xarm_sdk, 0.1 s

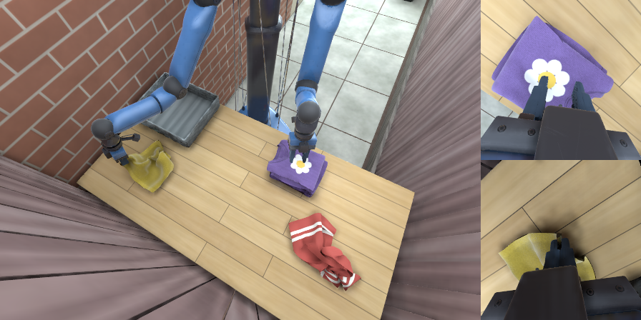R 524 -623 100, 11 -15 -98, -80 -60 0, 4. L 543 120 152, 31 0 -95, 0 -100 0, 40. Base. Camera 923 -85 977, -41 -3 -91, 0 100 -3
right.set_servo_cartesian([523.6, -622.7, 99.9, -179.8, -10.6, -53.3])
right.set_gripper_position(38)
left.set_servo_cartesian([543.2, 119.9, 152.4, -179.9, -18.1, -0.2])
left.set_gripper_position(364)
base.move(0.0, 0.0, 0.0)

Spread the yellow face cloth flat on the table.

right.set_servo_cartesian([532.9, -591.6, 125.4, -179.5, -12.6, -48.4])
right.set_gripper_position(0)
left.set_servo_cartesian([543.6, 119.6, 152.0, -179.9, -18.1, -0.2])
base.move(0.2, -0.1, 0.0)
